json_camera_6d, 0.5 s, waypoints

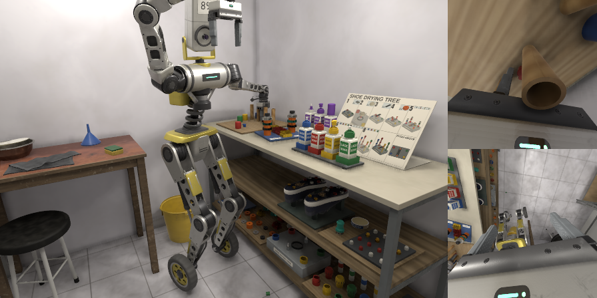R 9 -354 942, 4 95 29, -66 25 -71, 110. L 289 -226 2083, 4 96 29, 61 -25 75, 36. Base. Camera 1231, -4 -95 -30
{"right": {"position": [0.009, -0.354, 0.942], "rotation": [0.750, 0.164, -0.640, -0.660, 0.249, -0.709], "gripper": 0.110}, "left": {"position": [0.289, -0.226, 2.083], "rotation": [-0.792, -0.146, 0.593, 0.609, -0.255, 0.751], "gripper": 0.036}, "base": [0.000, 0.000, 0.000]}

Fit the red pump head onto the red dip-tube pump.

{"right": {"position": [0.010, -0.354, 0.943], "rotation": [0.750, 0.164, -0.640, -0.660, 0.249, -0.709], "gripper": 0.110}, "left": {"position": [0.290, -0.215, 2.087], "rotation": [-0.792, -0.146, 0.593, 0.609, -0.255, 0.751], "gripper": 0.036}, "base": [0.000, 0.000, 0.000]}
